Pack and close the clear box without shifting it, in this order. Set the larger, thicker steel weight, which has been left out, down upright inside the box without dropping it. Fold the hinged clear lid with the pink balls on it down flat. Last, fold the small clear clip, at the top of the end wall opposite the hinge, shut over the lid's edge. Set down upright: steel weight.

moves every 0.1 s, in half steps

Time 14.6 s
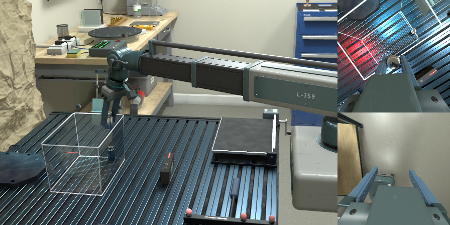C520 R723653681500600500598500479080e718590656 L441650638475594523566500575031e480590608

L446494535501536502500
L446494536500536500500
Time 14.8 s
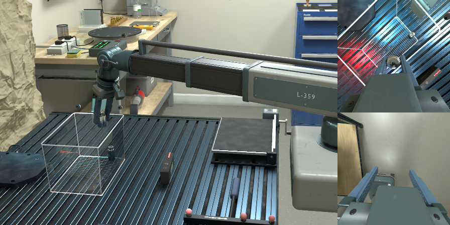C520 R723653681500600500598500479080e718590656 L435650642478594526576500565031e472590611

L448494536500536500500
L450494535500534500500
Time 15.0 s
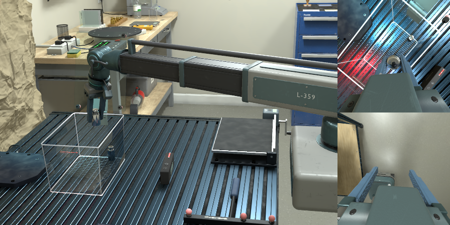C520 R723653681500600500598500479080e718590656 L429650646481594529584500554031e464590614

L454494529500530500500
L459494526500526500500
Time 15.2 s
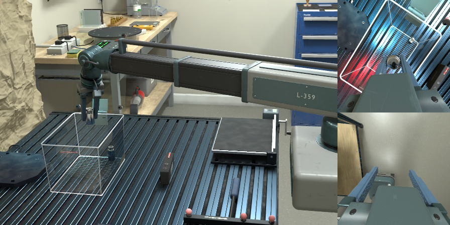C520 R723653681500600500598500479080e718590656 L424650649485594531589500545031e457590616

L466494523500522500500
L473494517501520502500
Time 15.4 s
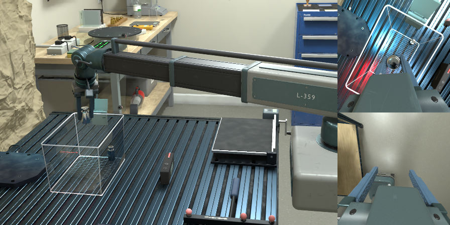C520 R723653681500600500598500479080e718590656 L420650652487594532593500538031e451590618

L480494514501516502500
L489494505500508500500
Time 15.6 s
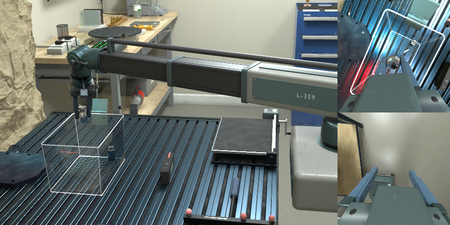C520 R723653681500600500598500479080e718590656 L418650653489594532595500533031e448590620

hold
hold
hold
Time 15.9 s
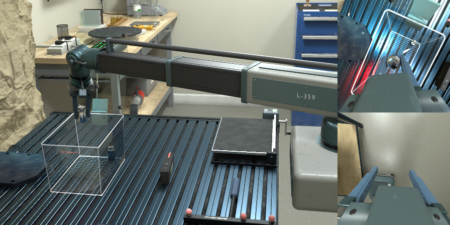C520 R723653681500600500598500479080e718590656 L418650653489594532595500532031e447590620

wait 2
L502494499
hold
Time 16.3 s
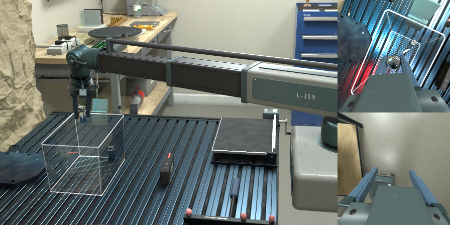C520 R723653681500600500598500479080e718590656 L418650653489594532595500532031e447590620

hold
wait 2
R501506497e500508500 L501500497e500508500
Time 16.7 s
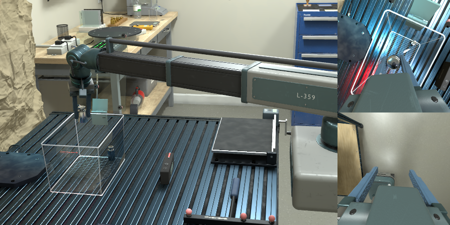C520 R723653681500600500598500479080e718590656 L418650654489594532595500532031e447590620

R502516499e498520501 L501512497e500520500
R502528499e500532500 L501524497e500532500
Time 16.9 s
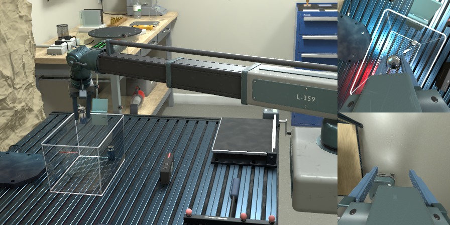C520 R723655681500600501598500479080e718592656 L418651654489594533595500532031e447592620

R501538497e500538500 L503534496e498538501
R503548496e499544498 L503544496e497544504
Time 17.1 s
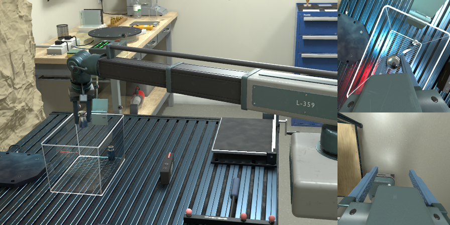C520 R723659681500600500598500479080e718596656 L418656654489594532595500532031e447596620

R503556496e500544500 L501552497e497544508
R501556497e500544500 L502552499e497544508
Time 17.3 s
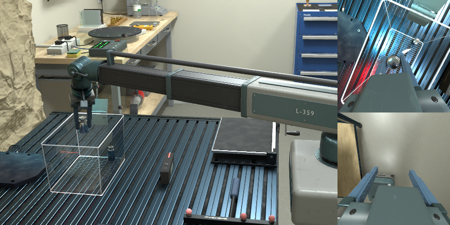C520 R723664681500600500598500479080e718601656 L418661654489594531595500533031e447601621

R501554497e498544501 L503548496e499544503
R502556499e498544501 L503548496e500544500
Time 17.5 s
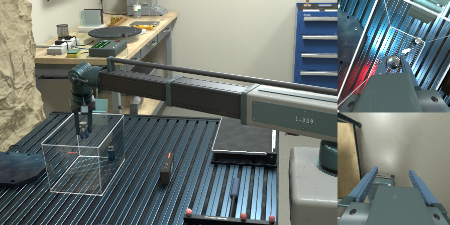C520 R723669681500600500598500479080e718606656 L418666654489594531595500532031e447606621

R504554498e500544500 L501548497e498544501
R501554497e500544500 L501548497e499544503
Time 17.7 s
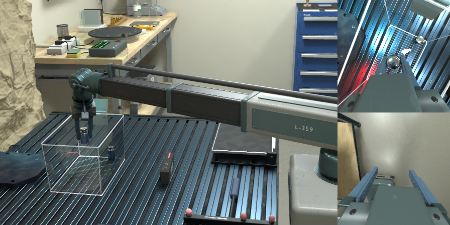C520 R723674681500600500598500479080e718611656 L418671654489594531595500532031e447611621

R501556497e500544500 L503550496e499544503
R501554497e498544501 L503548496e500544500
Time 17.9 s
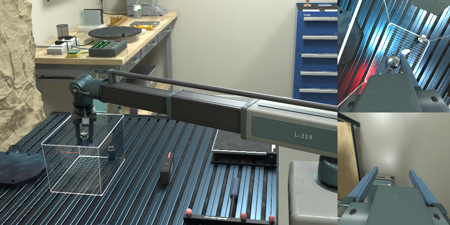C520 R723679681500600500598500479080e718616656 L418676653489594531595500532031e447616621

R502556499e500544500 L502550499e499544503
R502554499e500544500 L502546499e498544501
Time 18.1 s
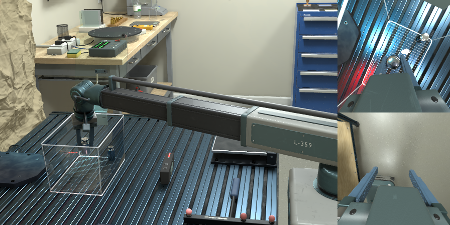C520 R723684681500600500598500479080e718621656 L418681654489594531595500532031e447621621

R501554497e500544500 L501548497e498544501
R501554497e499544498 L501548497e498544501
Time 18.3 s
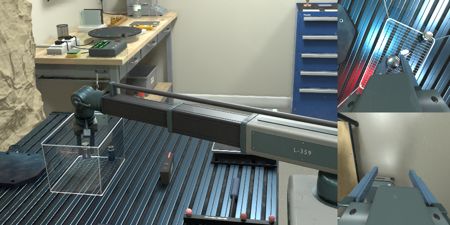C520 R723689681500600500598500479080e718626656 L418686654489594531595500532031e447626621

R501554497e500544500 L501548497e498544501
R501554497e500544500 L503546496e500544500
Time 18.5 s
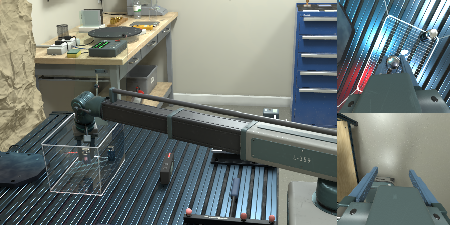C520 R723694681500600500598500479080e718631656 L418691654489594531595500532031e447631621

R501548497e500544500 L503540496e503544496
R502534499e500538500 L501528497e502538495
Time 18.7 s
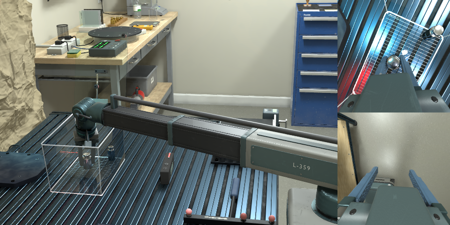C520 R723699681500600500598500479080e718636656 L418696653489594532595500532031e447636620

R502518499e500522500 L501514497e499522498
hold
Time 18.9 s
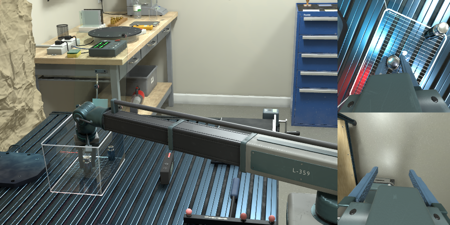C520 R723702681500600501598500479080e718639656 L418698653489594533595500532031e447639620

R501498497 L501496497
hold
hold
L501494497
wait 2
L501494497500500500500
L501496497500500500521
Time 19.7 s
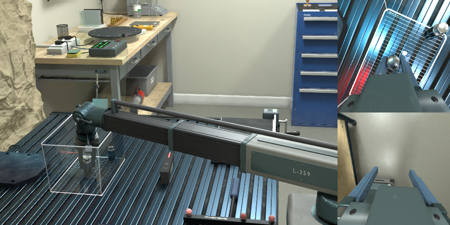C520 R723702681500600500598500479080e718639656 L418698653489594533595500533031e447639620

hold
hold
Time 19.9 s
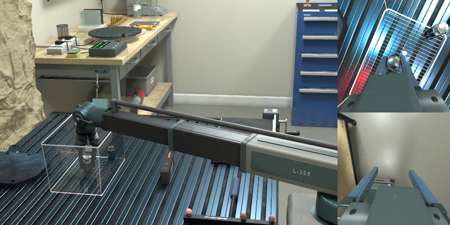C520 R723702681500600500598500479080e718639656 L418698653489594533595500533031e447639620

hold
hold
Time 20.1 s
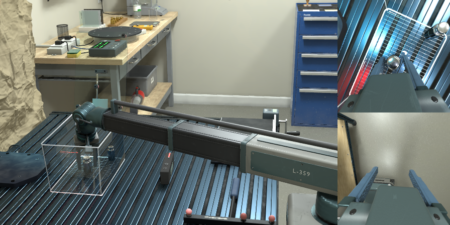C520 R723702681500600500598500479080e718639656 L418698653489594533595500533052e447639620

hold
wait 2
R502496499
